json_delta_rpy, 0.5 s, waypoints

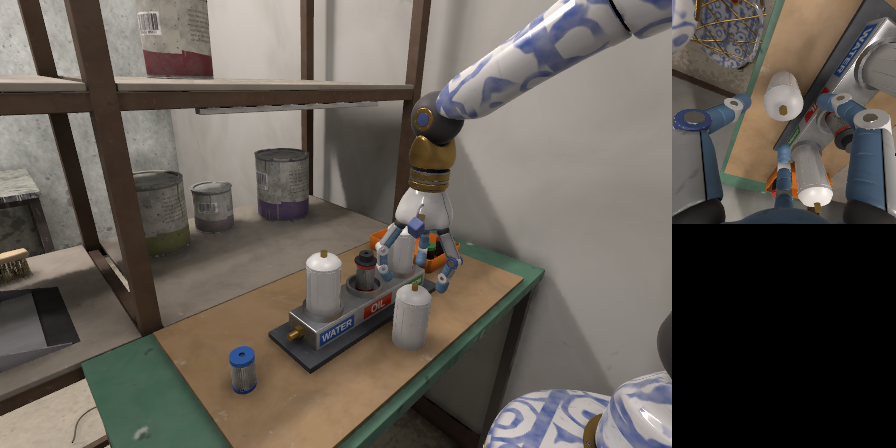R 417 -36 155, 0 1 -100, 99 -12 0, 83, tips 0 -50 147, 43 25 147, -43 25 147. Base. Camera 151 445 460, 64 -67 -38, -72 -70 3

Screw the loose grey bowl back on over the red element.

{"arm": {"position": {"x": -1.3, "y": 0.3, "z": -28.3}, "rotation": {"roll": 0.0, "pitch": 0.0, "yaw": -0.1}, "grip": 0.51, "thumb": {"thumb_x": 0.0, "thumb_y": 6.9, "thumb_z": 0.0}, "index": {"index_x": -5.9, "index_y": -3.0, "index_z": 0.0}, "middle": {"middle_x": 5.3, "middle_y": -2.9, "middle_z": 0.0}}, "base": {"forward": -0.4, "left": -0.1, "turn_left": 0.0}}
